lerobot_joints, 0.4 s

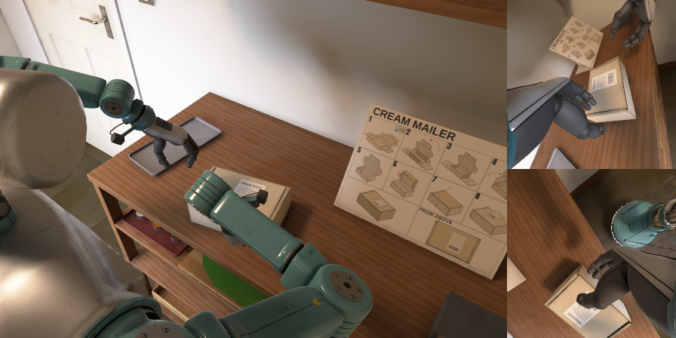R joints 65 20 -77 116 40 -100 -110, 457 -41 154, 86 19 -47, -44 -19 -88, 45, tips 15 17 124, 21 77 125, 4 77 126. L joints 114 60 -124 114 87 -34 8, 466 218 179, 0 0 -100, -70 72 0, 41, tips 15 -19 124, 21 -75 125, 4 -75 125. Torso joints 373. Base. Camera 6 -424 847, 56 47 -68, 62 -78 -3
{"right_j1.pos": 65.4, "right_j2.pos": 19.8, "right_j3.pos": -77.4, "right_j4.pos": 116.3, "right_j5.pos": 40.5, "right_j6.pos": -100.2, "right_j7.pos": -110.4, "right_grip.pos": 47, "right_thumb_x.pos": 14.5, "right_thumb_y.pos": 17.0, "right_thumb_z.pos": 124.1, "right_index_x.pos": 21.4, "right_index_y.pos": 77.0, "right_index_z.pos": 125.2, "right_middle_x.pos": 4.4, "right_middle_y.pos": 77.3, "right_middle_z.pos": 125.5, "left_j1.pos": 114.0, "left_j2.pos": 60.0, "left_j3.pos": -124.0, "left_j4.pos": 114.1, "left_j5.pos": 86.7, "left_j6.pos": -33.6, "left_j7.pos": 8.5, "left_grip.pos": 43, "left_thumb_x.pos": 15.1, "left_thumb_y.pos": -18.9, "left_thumb_z.pos": 124.2, "left_index_x.pos": 21.4, "left_index_y.pos": -74.9, "left_index_z.pos": 125.2, "left_middle_x.pos": 4.4, "left_middle_y.pos": -74.6, "left_middle_z.pos": 125.4, "t1.pos": 372.8, "forward.pos": 0.0, "left.pos": 0.0, "turn_left.pos": 0.0}

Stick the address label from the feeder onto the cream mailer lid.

{"done": true}
